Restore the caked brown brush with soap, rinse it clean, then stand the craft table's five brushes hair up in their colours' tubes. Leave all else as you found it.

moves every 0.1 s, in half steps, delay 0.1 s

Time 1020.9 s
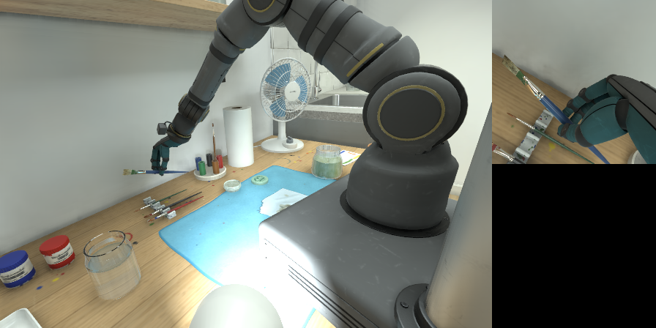C523 R431564402474591469427503568007t513531604i520550605m505550605e513476360

R509436536470516524500
R511436544472518526500
R514438553473520528500
R519442558473520530500
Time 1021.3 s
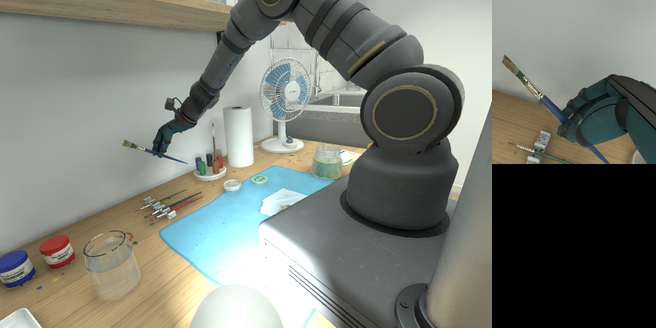C523 R432553409457579457434505575007t513531604i520550605m505550605e518474364

R522446564475520531500
R526448569477520531500e524504528
R529454575479520533500
R531458576481520533500
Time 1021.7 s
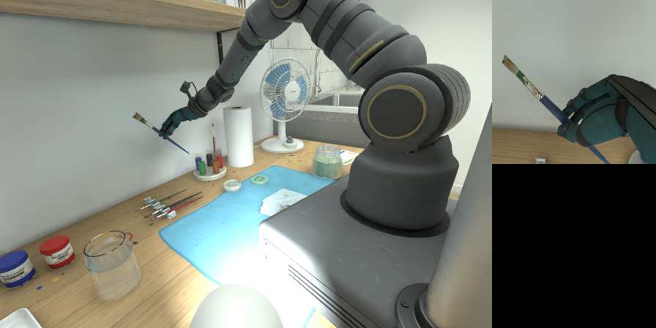C523 R435543420438563453443504582007t513531604i520550605m505550605e523475369

R532462578483520534500
R532464578482520536500
R532470578482520536500
R532474578484520536500
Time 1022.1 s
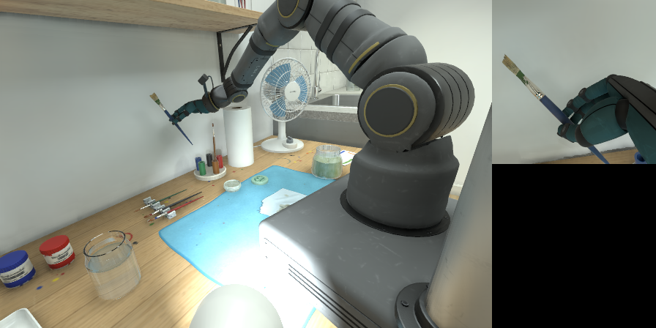C523 R441536434421543456452503588007t513531604i520550605m505550605e528478375

R531480574486520538500
R532486570486520538500
R529494563488518539500
R526502557488518537500
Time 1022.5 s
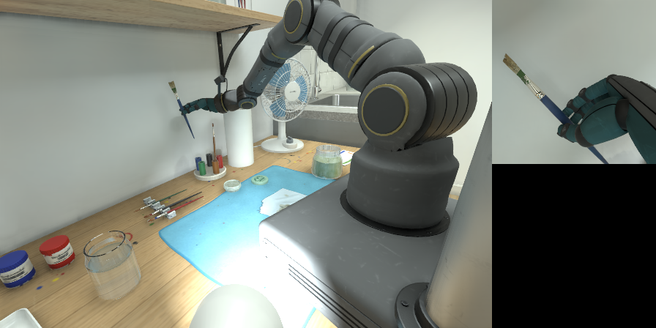C523 R445532447409520463462501593007t513531604i520550605m505550605e531485382

R521518546491516533500
R517534535492512525500
R511552522495508517500
R506564513
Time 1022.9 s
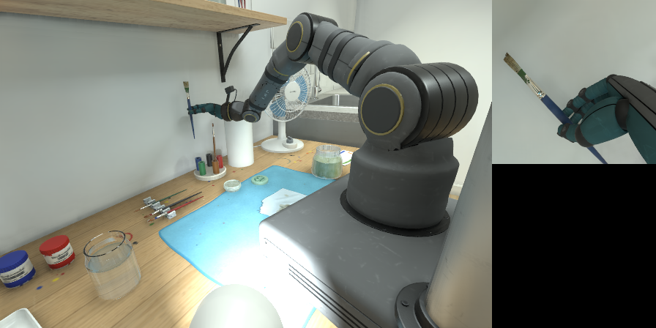C523 R448535454405504469469499595007t513531604i520550605m505550605e533491386

R503568505499502506500
R500562500
R500546500
R500530500
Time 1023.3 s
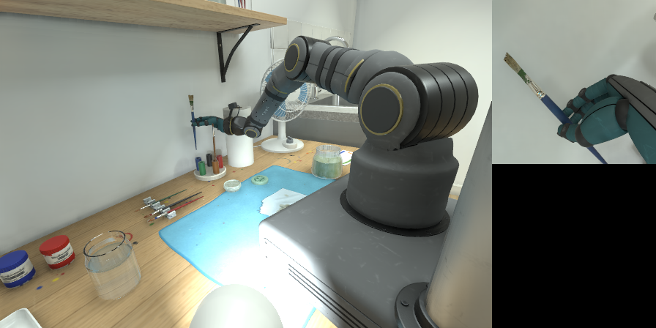C523 R449548455404500470470499596007t513531604i520550605m505550605e532503390

hold
R500506500
R500500500
hold
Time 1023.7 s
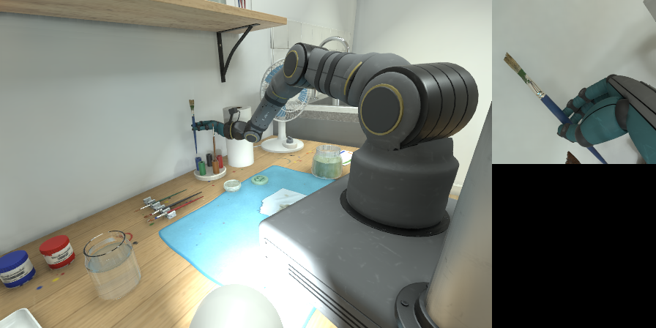C523 R449550455404500470470499596007t513531604i520550605m505550605e532504390

hold
R500500498500500498500
R500502498501500496500
R501508496503500494500
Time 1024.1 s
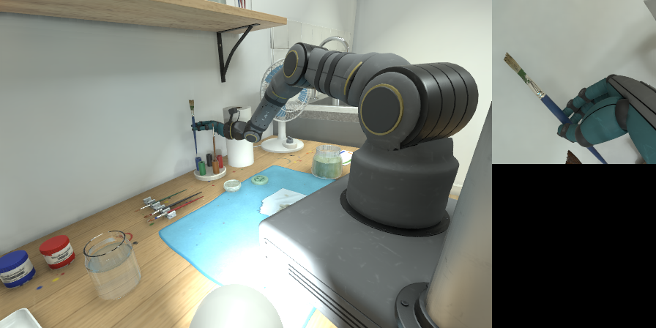C523 R449550455404501470470499596007t513531604i520550605m505550605e532504390

R501514496503500494500
R501522496503500494500
R500530498
R502538498
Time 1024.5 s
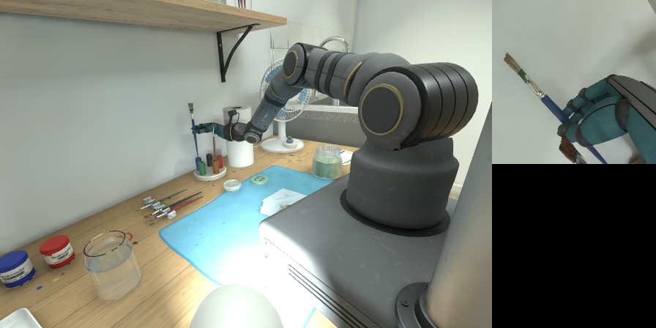C523 R449554454405505471470499596007t513531604i520550605m505550605e531505390

R502546500
R502548500
R500544500
R500534500
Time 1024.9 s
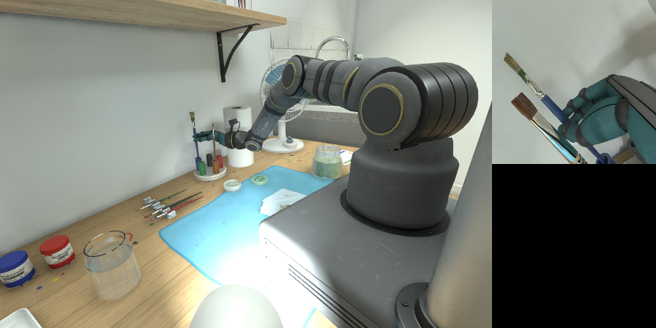C523 R449562454405505470470499595007t513531604i520550605m505550605e531512391

R500522500
R500512500
hold
hold
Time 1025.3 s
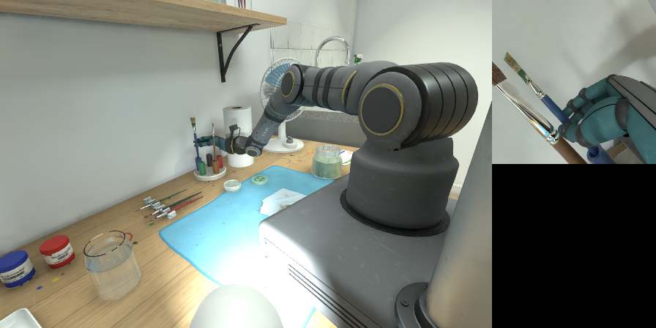C523 R449565454405505470470499595007t513531604i520550605m505550605e530514391

hold
Rt501502499m500499500
Rt500501500i500499500
Rt500499500i500501500m500501500
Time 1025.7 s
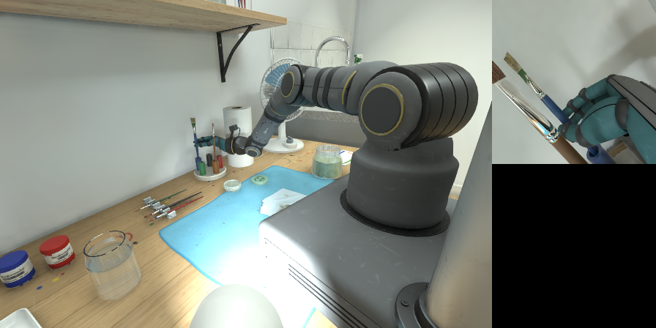C523 R449565454405505471470499596007t513530604i520550605m505550605e530515391

Rt500499500i500502500
Rt500498500i500503500m500502500
Ri500502500m500502500
R502498500t500497500i500501500m500501500
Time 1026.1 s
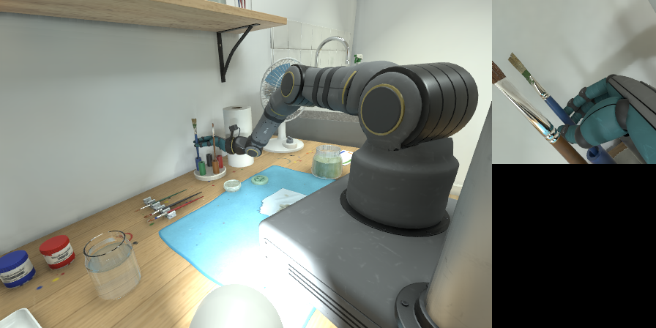C523 R449565454405505471470499596011t513528605i520553605m505552605e530515391

R504498501t500498500
R508496503
R516490504
R521478505
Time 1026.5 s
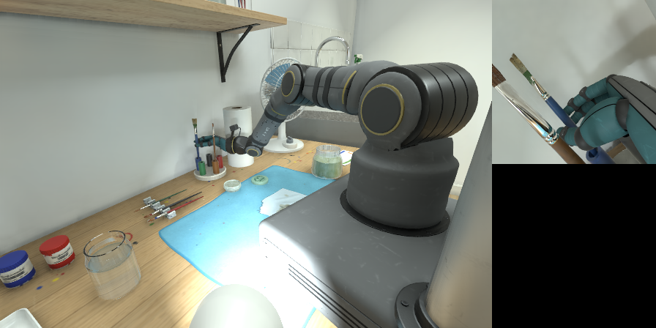C523 R450564454405505471470499596013t513527605i520553605m505552605e531514391

R523458506e506460499
R519436507
R512408504
R508390503
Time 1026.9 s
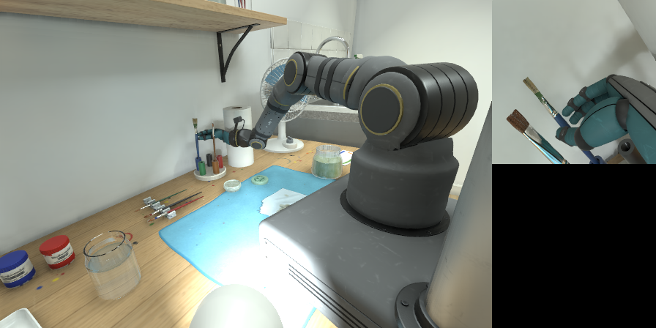C523 R453555455404505471471499596013t513527605i520553605m505552605e533505391

R504384501503500496500
R502394498504500490500
R501414494507498481500
R500434488508498473500
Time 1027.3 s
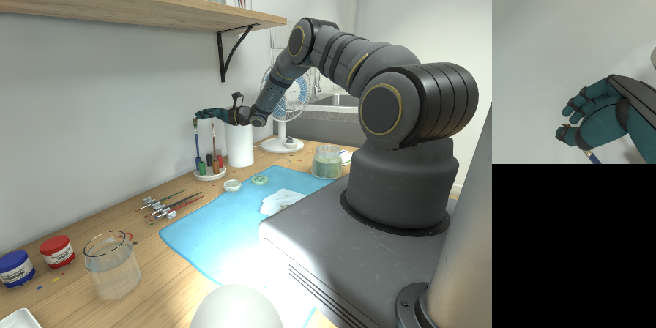C523 R454538455405508471471498596013t513527605i520553605m505552605e534493387

R501454478511496465500
R503470468514496462500
R504480458515496458500
R504486448515496458500
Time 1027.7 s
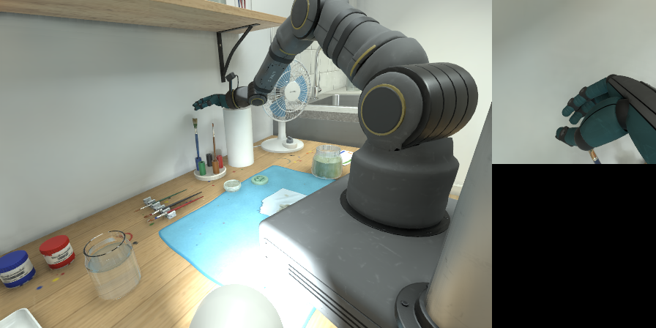C523 R454530450410533471468498595013t513527605i520553605m505552605e534478378

R503492440515494458500
R504498432515492458500
R502504423515490458500
R499510417514490460500
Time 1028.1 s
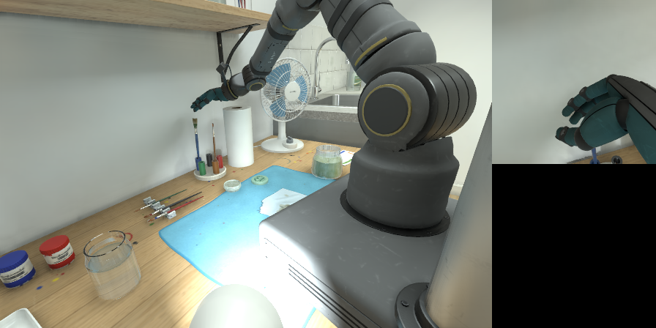C523 R455531438423557472464498593013t513526605i520553605m505552605e534468367

R497516413514488460500
R494524410514486460500
R490534409516484460500
R485542411516484462500
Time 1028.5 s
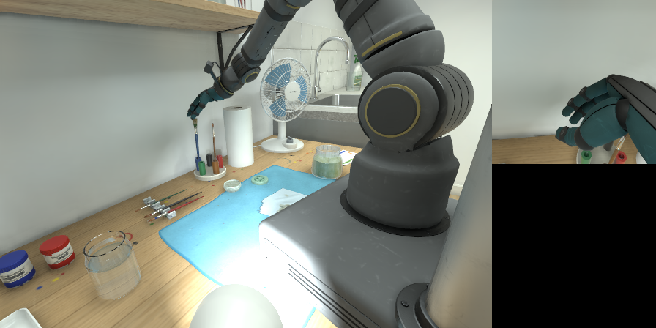C523 R455535423442577473457499590013t513526605i520553605m505552605e533462357

R483552412518482462500
R479560416518482464500
R474572421519480467500
R468580430521478469500
